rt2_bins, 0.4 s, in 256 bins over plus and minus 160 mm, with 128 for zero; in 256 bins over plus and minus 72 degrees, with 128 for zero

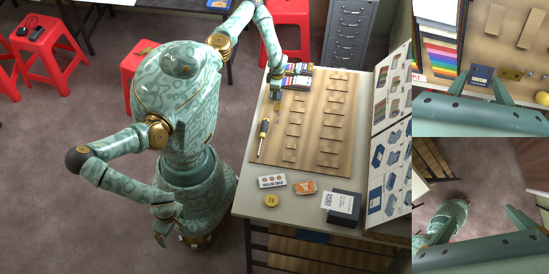R 317 -474 228, 0 0 -100, 0 -100 0, 110. L 291 384 35, 0 1 -100, 29 -96 -1, 56. Base. Camera 871 -901 1701, -36 45 -82, 85 51 -9

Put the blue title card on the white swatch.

0 128 128 128 128 128 128 0 129 128 123 128 128 128 126 128 128 128
